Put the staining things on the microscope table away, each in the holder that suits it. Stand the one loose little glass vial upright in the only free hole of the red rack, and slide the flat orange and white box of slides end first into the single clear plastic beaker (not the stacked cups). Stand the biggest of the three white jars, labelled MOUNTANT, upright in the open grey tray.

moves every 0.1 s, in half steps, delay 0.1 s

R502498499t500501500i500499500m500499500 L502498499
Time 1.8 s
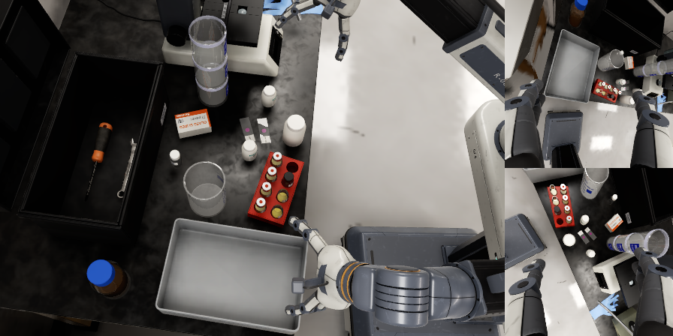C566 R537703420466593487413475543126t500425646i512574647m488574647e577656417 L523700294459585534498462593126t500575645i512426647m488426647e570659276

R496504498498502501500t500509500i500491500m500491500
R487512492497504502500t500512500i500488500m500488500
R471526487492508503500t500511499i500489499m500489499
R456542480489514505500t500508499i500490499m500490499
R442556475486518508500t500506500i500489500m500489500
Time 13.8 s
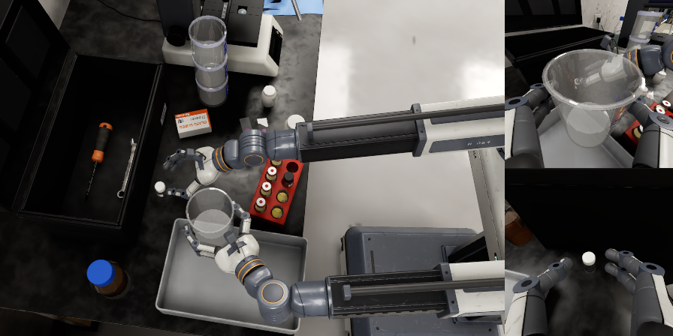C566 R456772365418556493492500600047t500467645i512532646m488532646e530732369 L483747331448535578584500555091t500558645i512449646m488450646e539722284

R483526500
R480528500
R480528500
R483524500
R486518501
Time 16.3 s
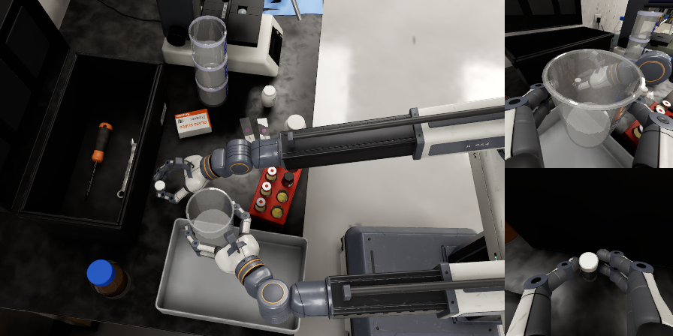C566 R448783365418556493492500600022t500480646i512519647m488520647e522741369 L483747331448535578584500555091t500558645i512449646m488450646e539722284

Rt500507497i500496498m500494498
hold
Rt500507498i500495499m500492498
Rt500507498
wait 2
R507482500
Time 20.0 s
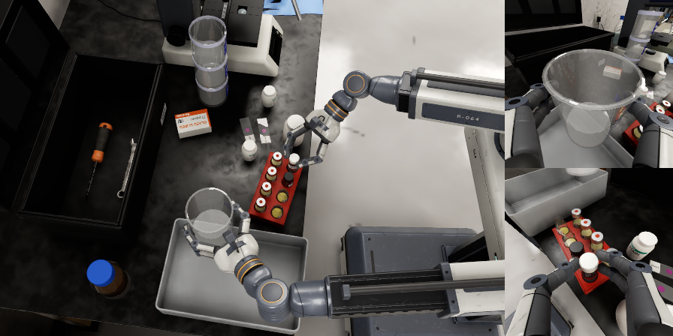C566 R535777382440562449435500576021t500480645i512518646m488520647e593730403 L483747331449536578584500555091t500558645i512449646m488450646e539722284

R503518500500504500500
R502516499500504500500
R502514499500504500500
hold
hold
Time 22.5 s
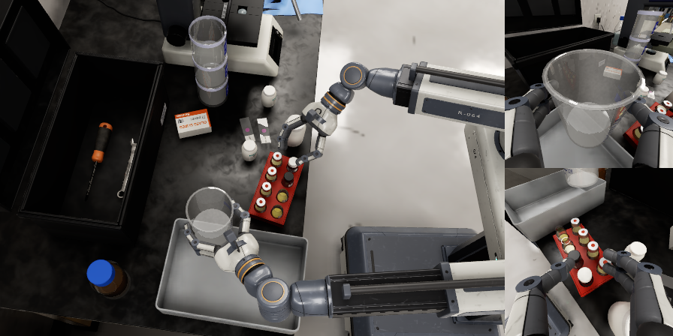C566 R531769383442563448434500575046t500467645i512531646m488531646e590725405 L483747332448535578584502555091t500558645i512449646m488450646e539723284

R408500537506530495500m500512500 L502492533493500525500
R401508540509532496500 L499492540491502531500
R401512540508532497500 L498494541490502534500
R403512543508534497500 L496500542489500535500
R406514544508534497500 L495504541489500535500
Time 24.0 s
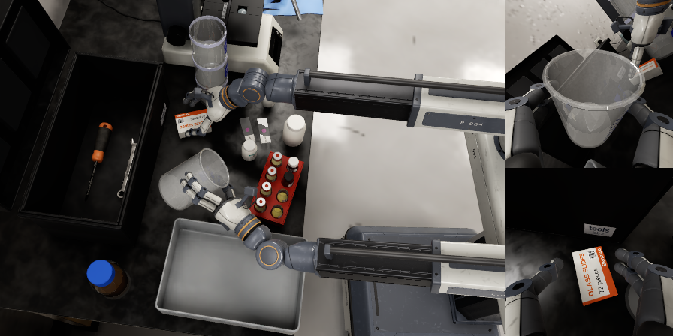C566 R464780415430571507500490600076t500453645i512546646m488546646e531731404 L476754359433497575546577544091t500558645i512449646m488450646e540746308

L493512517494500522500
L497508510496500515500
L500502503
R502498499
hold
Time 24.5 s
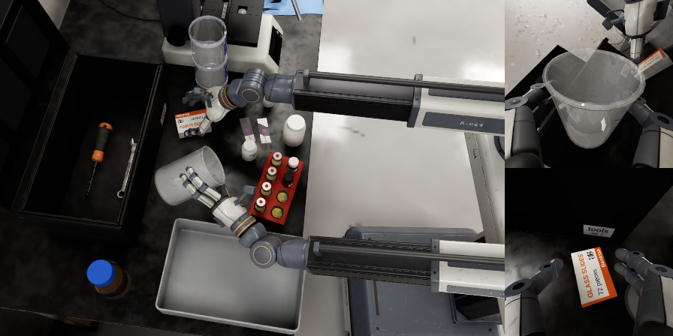C566 R464780415430571507500490599076t500453645i512546646m488546646e531731404 L474757362434490575534585541091t500558645i512449646m488450646e537754311

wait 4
L502496499
hold
hold
R498508501 L502496499
R492522503
R488534504
R487536502
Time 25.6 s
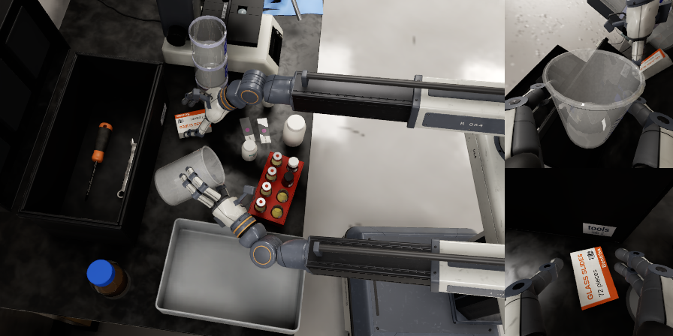C566 R463782415430571507500490599076t500453645i512546646m488546646e530733404 L474757362434490575534584541091t500558645i512449646m488450646e537754311

R487532502
R490526503
R496516501
hold
hold
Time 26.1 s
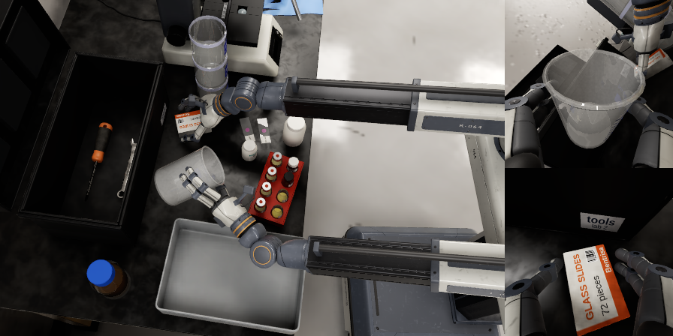C566 R460791416430571507500490599076t500453645i512546646m488546646e526740405 L474757362434490575534584541091t500558645i512449646m488450646e537754311

hold
Rt500509500i500491500m500491500
Rt500512500i500487500m500488500
Rt500512500i500488500m500488500
Rt500503500i500498500m500498500
Rt500505499i500499500m500497500
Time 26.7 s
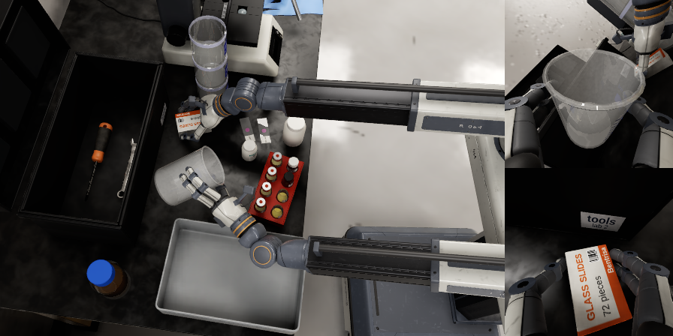C566 R460791416430571507500490599059t500461646i512537646m488538647e526740405 L474757362434490575534584541091t500558645i512449646m488450646e537754311

Rt500506499i500498500m500496500
Rt500507499i500495500m500494500
Rm500493499 L502496499
Rt500507499i500494499
hold
Ri500495499
R502496499500502500500
R503496493500506500500
R502496486500510500500
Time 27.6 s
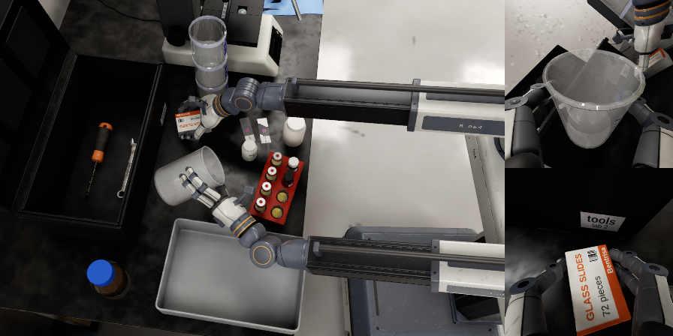C566 R460791416430571507500490599057t500462645i512536646m488537647e526740405 L474757362434490575534584541091t500558645i512449646m488450646e537754311

R502496479500516500500
R504496475500520500500
R504496475500522500500
R504496478500520500500
R503496483500514500500
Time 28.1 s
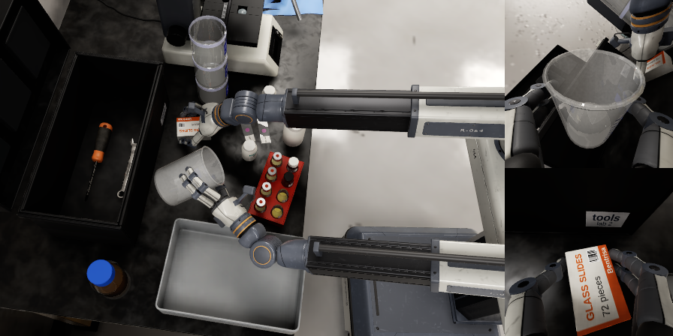C566 R461791411432571517514490598057t500462645i512536646m488537647e526740396 L474757362434490575534584541091t500558645i512449646m488450646e537754311

R503496490500508500500t500504500i500498500m500497500
R502496496t500501500i500500501m500499500
R502496499500502500500t500499500i500502500m500502500
Rt500497500i500503500m500503500
Rt500496500i500504500m500504500
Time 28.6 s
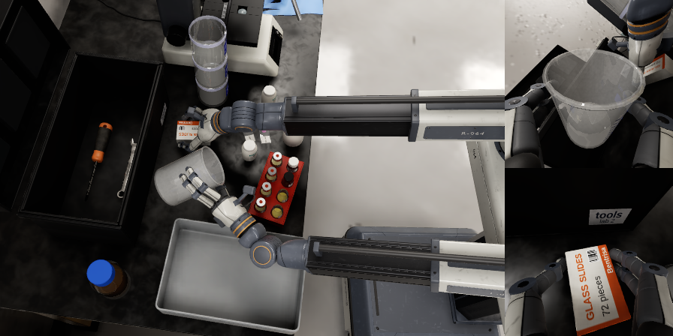C566 R461791409433571522522490597060t500461646i512537647m488539647e525740391 L474757362434490575534584541091t500558645i512449646m488450646e537754311

Rt500492500i500508500m500507500
Ri500508500
hold
Rm500502500
hold
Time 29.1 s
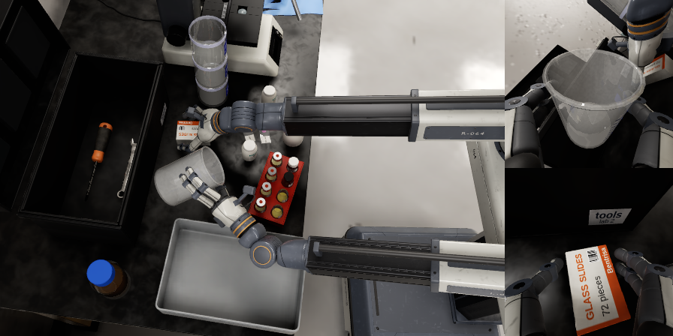C566 R461790409433571522522490597077t500452646i512547647m488546647e525740391 L474757362434490575534584541091t500558645i512449646m488450646e537754311

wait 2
R514498499498496501500
R526496501496492501500
R537496503494488502500
R544496503492484503500
R548496502491482501500
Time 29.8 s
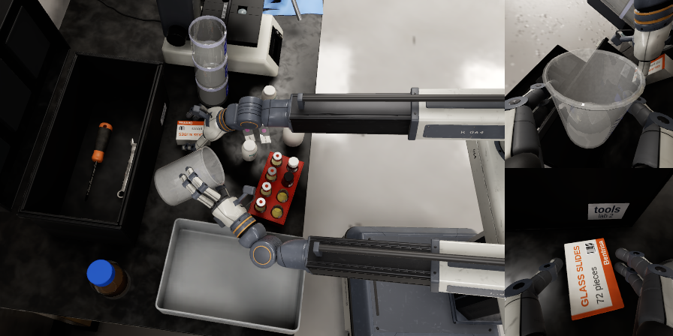C566 R465790409432571517517493598077t500452646i512547647m488546647e530740394 L474757362434490575534584541091t500558645i512449646m488450646e537754311

R545496504491484501500
R540496503494486502500
R532496504494488502500
R520496500
hold
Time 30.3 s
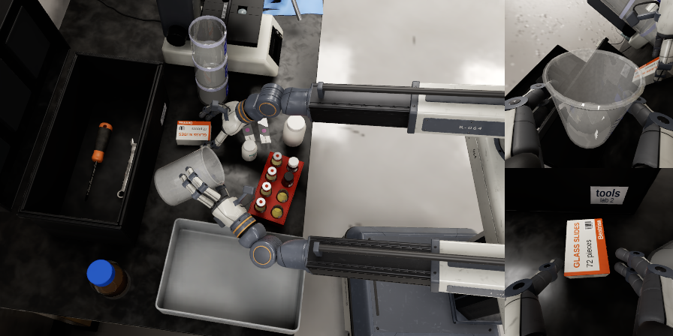C566 R476790410429571502503500600077t500452646i512547647m488546647e542739402 L474757362434490575534584541091t500558645i512449646m488450646e537754311

hold
hold
Rt500509500i500492500m500492500
Rt500512500i500488500m500488500
Rt500512500i500488500m500488500
Rt500502500i500498500m500498500
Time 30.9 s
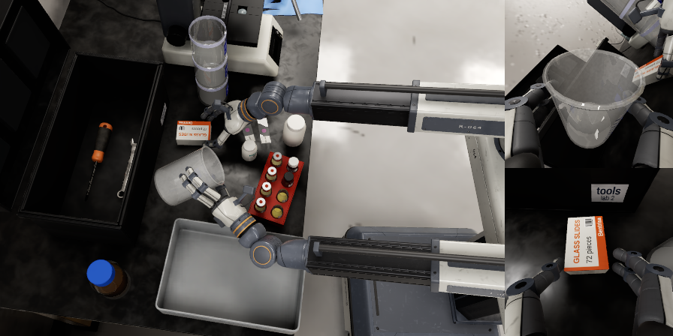C566 R476790410429571502503500600064t500459646i512541647m488540647e542739402 L474757362434490575534584541091t500558645i512449646m488450646e537754311

Rt500505499i500497499m500497499
Rt500509498i500495499m500494499
Rt500510498i500493499m500492499
Rt500511498i500492499m500491499
Ri500491499
Rm500491499
Ri500492499
R502488499
R503474498
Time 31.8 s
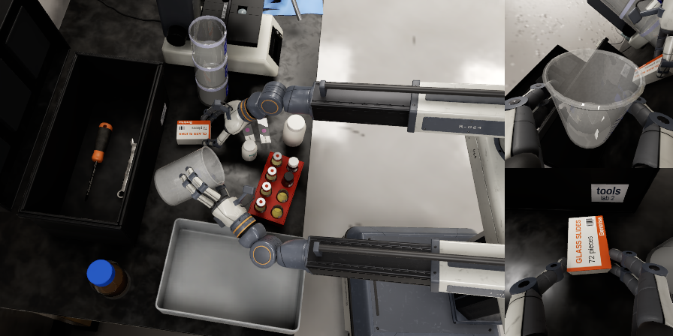C566 R476790410429571502503500600055t500464645i512536646m488536647e542739402 L474757362434490575534584541091t500558645i512449646m488450646e537754311

R515456494500498497500
R534440485503498493500
R554428478503498490500
R569424469505496486500
R579424465504496485500
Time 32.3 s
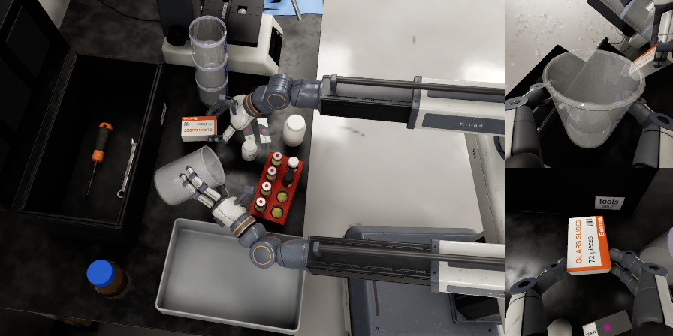C566 R482779407432574502502499600055t500464645i512536646m488536647e547728399 L474757362434490575534584541091t500558645i512449646m488450646e537754311

R580426464505496484500
R578426461505494484500
R571422455504494482500
R563420447503492480500
R550420436502490476500
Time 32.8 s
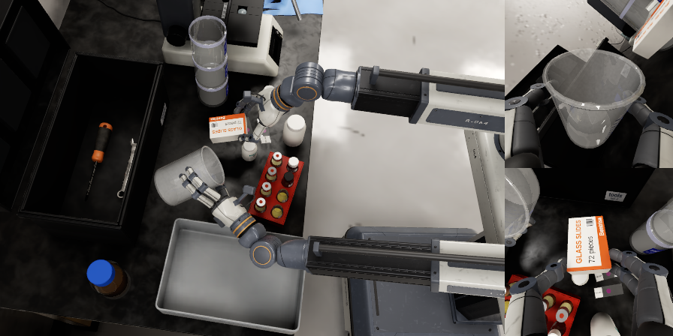C566 R502760397443582503497494600055t500464645i512536646m488536647e561708391 L474757362434490575534584541091t500558645i512449646m488450646e537754311

R533422426501486474500
R514422418498484474500
R497434418497484475500
R485452425496484478500
R478476442498488484500
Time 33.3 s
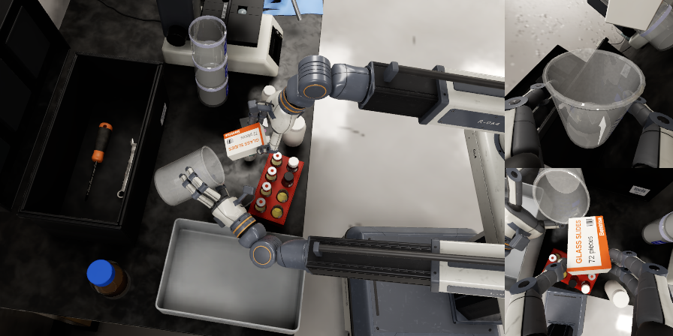C566 R509741379462593498484496599055t500464645i512536646m488536647e557688378 L474757362434490575534584541091t500558645i512449646m488450646e537754311

R475498466
R481510487
R492508496497500500500
hold
R503496500
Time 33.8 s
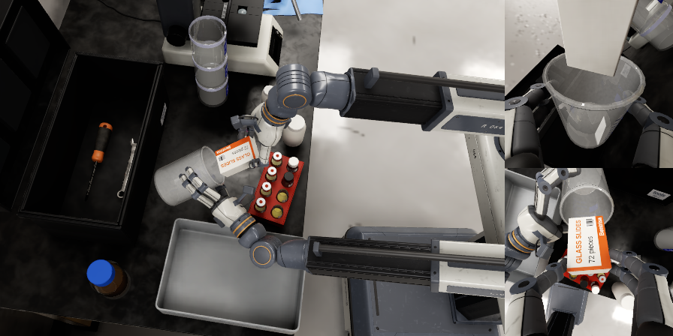C566 R504740370470595495479499598055t500464645i512536646m488536647e548686373 L474757362434490575534584541091t500558645i512449646m488450646e537754311

hold
R498500501
R490508500
R483514500501500502500
R476516498
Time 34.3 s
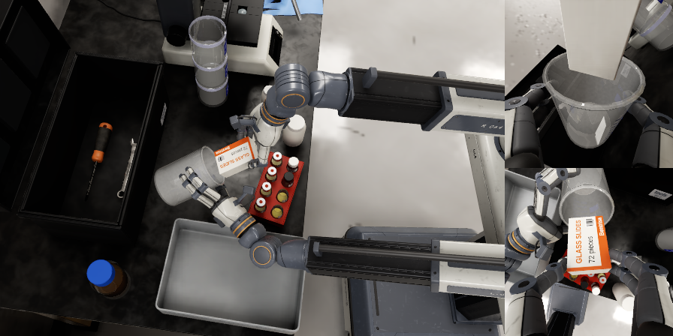C566 R503742371470595494479499598055t500464645i512536646m488536647e545687373 L474757362434490575534584541091t500558645i512449646m488450646e537754311

R474516494
R473514493
R474514492
R474514492
R474514492
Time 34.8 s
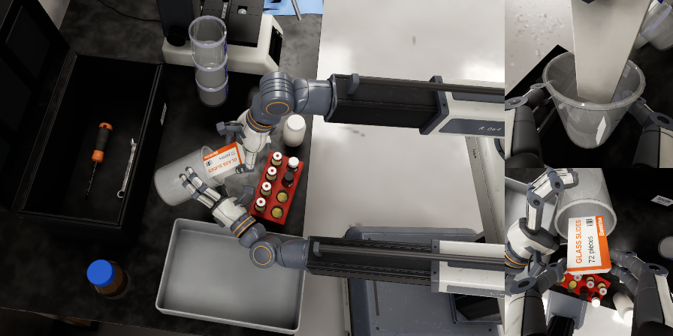C566 R496746369469595495479499598055t500464645i512536646m488536647e540690372 L474757362434490575534584541091t500558645i512449646m488450646e537754311

R473514493
R475512493
R478510494
R485508496
hold
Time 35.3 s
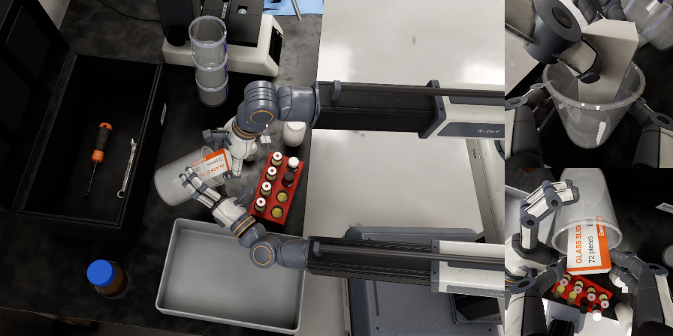C566 R488751367469595495479498598055t500464645i512536646m488536647e532694370 L474757362434490575534584541091t500558645i512449646m488450646e537754311

R500498500
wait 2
Rt500505500i500496500m500496500
Rt500501500i500499500m500499500
Rt500499500i500502500m500501500
Rt500498500i500503500m500503500
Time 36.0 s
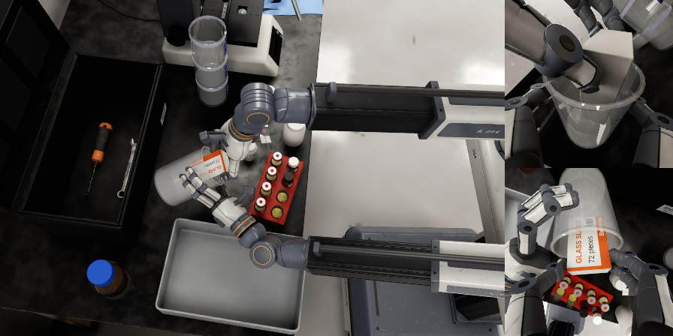C566 R488751367469595495479498598056t500463645i512536647m488537647e532694370 L474757362434490575534584541091t500558645i512449646m488450646e537754311

Rt500497500i500504500m500504500
Rt500495500i500505500m500505500
hold
Ri500502500m500502500
hold
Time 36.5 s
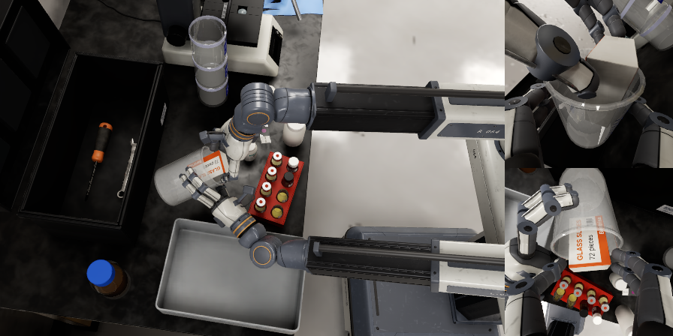C566 R488751367469595495479498598067t500458645i512542647m488542647e532694370 L474757362434490575534584541091t500558645i512449646m488450646e537754311

hold
hold
hold
R511486502
R521474505t500496500i500504500m500504500
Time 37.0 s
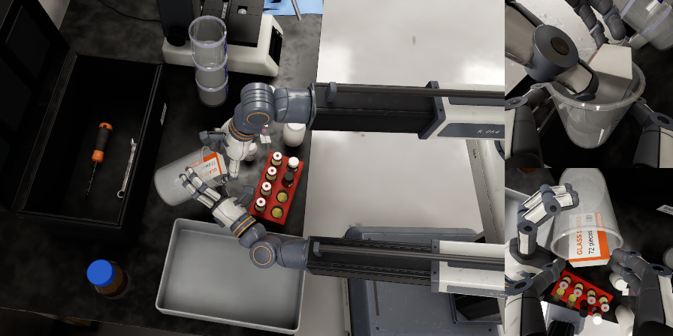C566 R488751367469595495479498598068t500457645i512542647m488542647e532694370 L474757362434490575534584541091t500558645i512449646m488450646e537754311

R539462516500498503500t500494500i500506500m500506500
R553462528496496505500
R566488546494490512500 L503498500502500496500
R572520561490486517500i500502500 L504498499503500490500
R575538569490484520500 L504500499504500482500
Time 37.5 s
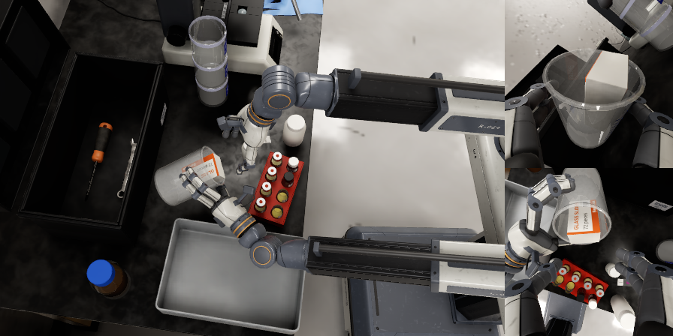C566 R498745373465593492476500597079t500451645i512547647m488548647e544690377 L474757361434490575535584542091t500558645i512449646m488450646e537754311

R575542572491484521500 L504502499507500475500
R575542572489484523500 L506502498508500470500
R575542569488486524500 L506502498509500469500
R578540567489486525500 L506502498511500467500
R581538567490486527500 L506502498511500467500
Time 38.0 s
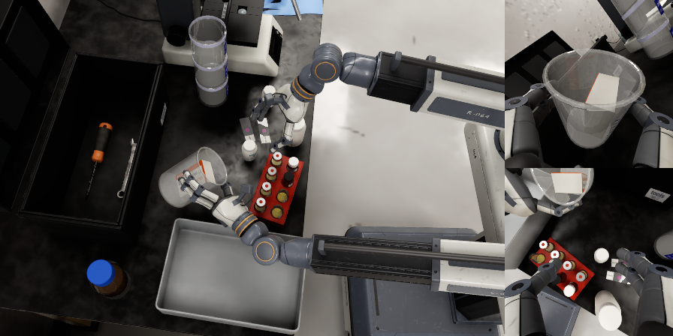C566 R517756391450583477462503592080t500451645i512548647m488548647e571704398 L474759361433501575553571546091t500558645i512449646m488450646e538750311

R581536567490488527500 L506500498509500469500
R580536566488488528500 L508500497509500469500
R573534560490488527500 L506502495508500467500
R565528552492490523500 L506500495508500467500
R550520538493492517500 L504498495509500469500
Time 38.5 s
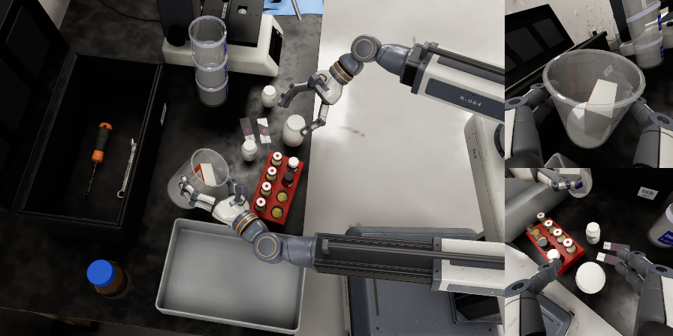C566 R538766409433564462451501587080t500451645i512548647m488548647e600723419 L476761361436516575572546551091t500558645i512449646m488450646e538743310

R535512524495496511500 L506498495509500469500
R517506513499498506500 L505500494508498467500
R507500503 L505498494508498467500
L505498494508500467500
L507502493508500467500
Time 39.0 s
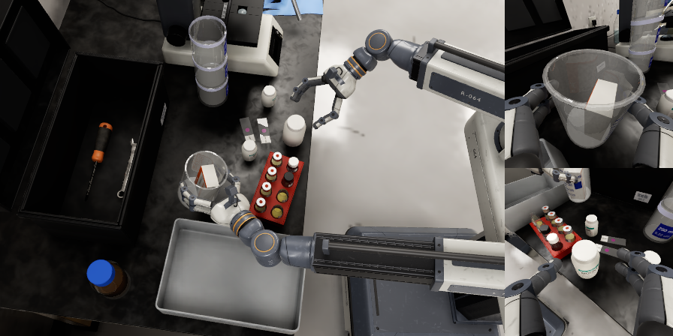C566 R544769414430558458448499586080t500451645i512548647m488548647e605727423 L477761360441527576581522554091t500558645i512449646m488450646e536738309

L504514492507500473500
L504526495505500479500
L503534498503500488500
L503532498
L503518498
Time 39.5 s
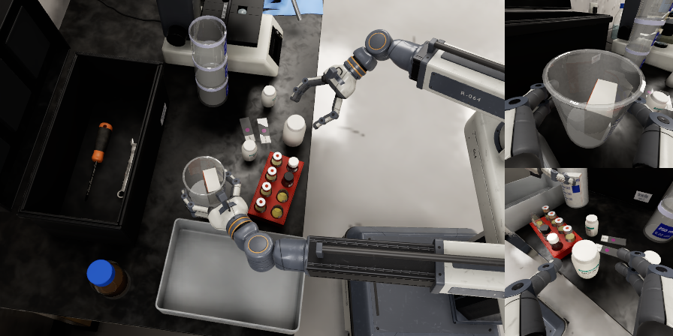C566 R544769413430558458448499586080t500451645i512548647m488548647e605726423 L478767359449535578584501555091t500558645i512449646m488450646e533739307

L502504499500500500500
hold
hold
L502502499
L502508499
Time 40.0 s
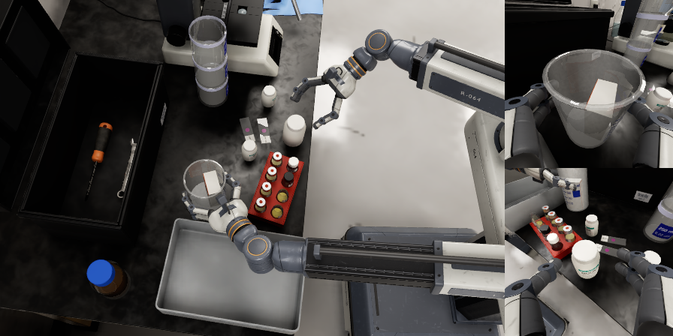C566 R544769413430558458448499586080t500451645i512548647m488548647e605726423 L478770358449536578584500555091t500558645i512449646m488450646e533741307

L502512499
L502512499
hold
hold
hold
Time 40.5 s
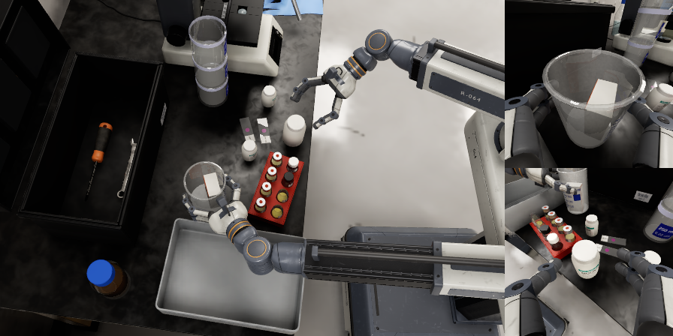C566 R544769413430558458448499586080t500451645i512548647m488548647e605726423 L478773358449535578584500555091t500558645i512449646m488450646e533744307

L503498500t500495501i500505500m500504500
Lt500499500i500500501m500500501
Lt500501500i500498500m500498500
Lt500503500i500498500m500498500
Lt500504500i500497500m500497500
Lt500507500i500492500m500491500
Lt500511500i500486500m500485500
